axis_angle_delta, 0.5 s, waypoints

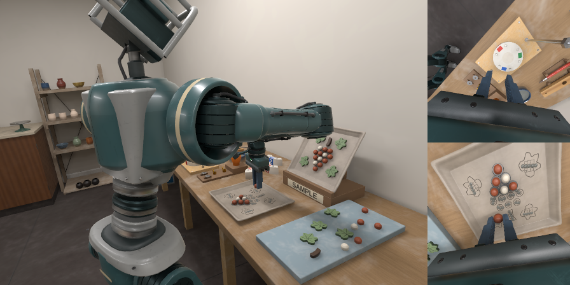R 458 -59 80, -1 0 -100, 50 87 0, 19. L 591 460 222, 1 -1 -100, 99 17 1, 30. Base. Camera -326 -569 528, 70 66 -27, 66 -75 -8

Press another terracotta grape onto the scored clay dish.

right position: -0.5 4.9 -2.8; rotation: 0.06 -0.09 0.99 5.7; gripper: 1.6
left position: 0.0 0.0 0.0
base: 0.0 0.0 0.0
